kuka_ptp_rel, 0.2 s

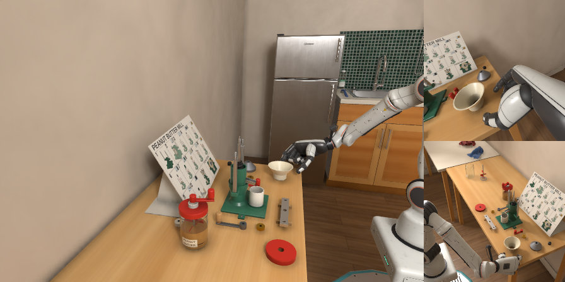R joints 55 6 129 66 63 -78, 519 -220 36, 45 65 -61, 82 -57 0, 45, tips 21 21 177, 21 112 178, 9 62 105, -14 57 94, -30 55 85. Torso joints 305. Base. Camera 545 945 568, 28 -90 -34, -96 -29 -1

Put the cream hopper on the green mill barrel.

PTP_REL {A1 -2.79, A2 -0.83, A3 1.46, A4 3.08, A5 -2.42, A6 0.20}
GRIP(44.7)
